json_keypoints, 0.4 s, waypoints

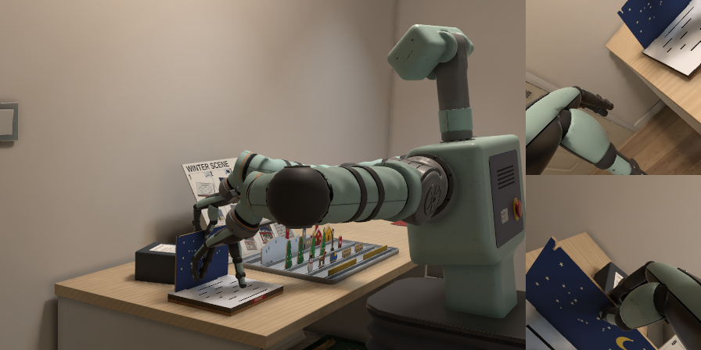R 619 65 139, 11 1 -99, 99 4 11, 0, tips 13 35 104, 17 45 105, 3 45 105. L 403 311 124, -1 0 -100, -100 0 1, 81, tips 13 10 103, 18 -89 104, 3 -90 105. Base. Camera -370 1470 508, 51 -85 -13, -86 -51 4
{"right": {"points": [606.6, 63.2, 258.6, 609.3, 64.4, 138.2, 629.2, 65.1, 140.3], "thumb": [13.2, 34.7, 103.7], "index": [17.1, 45.5, 105.3], "middle": [3.1, 45.5, 104.5]}, "left": {"points": [403.8, 310.8, 244.1, 352.9, 310.9, 124.4, 453.5, 311.0, 123.8], "thumb": [12.7, 10.3, 103.3], "index": [17.8, -89.0, 104.3], "middle": [3.5, -89.5, 105.2]}, "base": [0.0, 0.0, 0.000]}

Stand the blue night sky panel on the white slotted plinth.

{"right": {"points": [606.7, 63.0, 255.2, 609.4, 64.3, 134.8, 629.3, 65.0, 136.9], "thumb": [13.3, 33.6, 103.7], "index": [17.1, 46.7, 105.3], "middle": [3.1, 46.5, 104.5]}, "left": {"points": [403.9, 310.9, 244.0, 352.9, 311.0, 124.3, 453.5, 311.2, 123.8]}}
